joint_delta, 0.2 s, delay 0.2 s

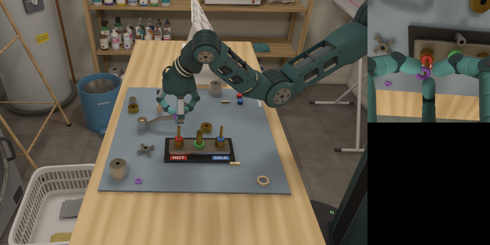R joints -31 54 79 -26 -100 -151, 589 249 121, 0 0 -100, -98 19 0, 19, tips 0 -19 136, 12 7 134, -18 10 137. Torso joints 637. Base. Camera 390 1001 680, 19 -78 -60, -97 -25 1

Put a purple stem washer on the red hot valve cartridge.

R490481522551519441485t500502499i500500500m504496497
